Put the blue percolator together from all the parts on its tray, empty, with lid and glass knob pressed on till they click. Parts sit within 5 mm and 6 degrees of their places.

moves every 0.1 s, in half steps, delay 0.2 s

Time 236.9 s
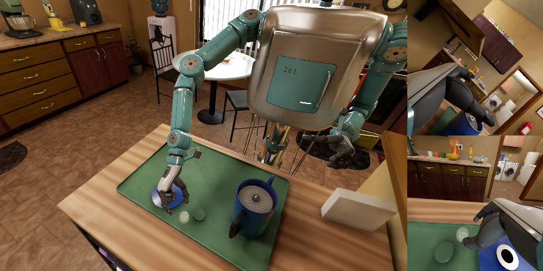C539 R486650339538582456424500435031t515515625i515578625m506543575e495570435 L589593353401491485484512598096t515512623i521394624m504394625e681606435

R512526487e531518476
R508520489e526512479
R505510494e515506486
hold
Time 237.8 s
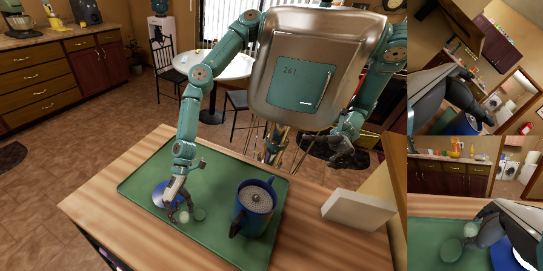C539 R489657335538582457424501435031t515515625i515578625m506543575e503576429 L589593353401491485484512598096t515512623i521394624m504394625e681606435

Rt500505500
Rt500504500i500496500
Rt500504500i500496500
Rt500504500i500496500
Rt500505500i500496500
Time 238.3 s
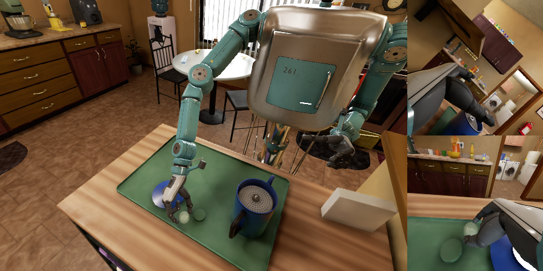C539 R489657335538582457424501435023t515520625i515573625m506543575e503576429 L589593353401491485484512598096t515512623i521394624m504394625e681606435

Rt500505500i500496500
Rt500502500i500496500
Rt501511497i501490497m500500498
Rt502523493i503478493m500500497
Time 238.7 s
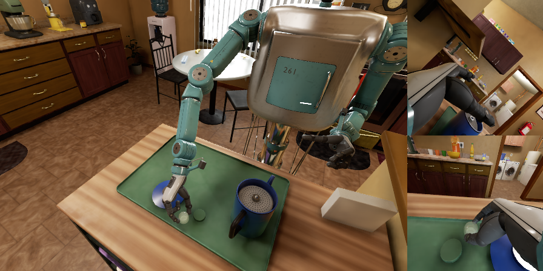C539 R489657335538582457424501435017t515525625i515570626m506543575e503576429 L589593353401491485484512598096t515512623i521394624m504394625e681606435

Rt503532488i504470488m500500497
Rm500500497
Rt503531488i505470488m500500497
Rm500500497
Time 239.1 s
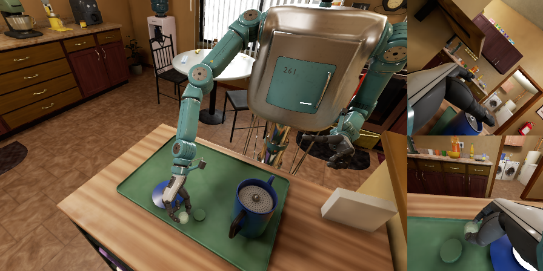C539 R489657335538582457424501435014t515527624i515568625m506543571e503576429 L589593353401491485484512598096t515512623i521394624m504394625e681606435

Rm500500497
hold
R500498500m500500497
R499482502500498500500
R496462505m500500497
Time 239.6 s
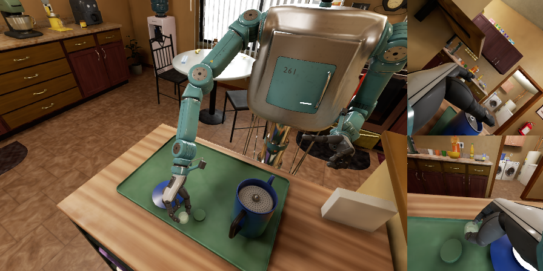C539 R489657335538582456424500435013t515527624i515568625m506543567e503576429 L589593353401491485484512598096t515512623i521394624m504394625e681606435

R484446521500496500500
R474442541500496500500
R462456559500496500500m500501499
R456478572500494500500
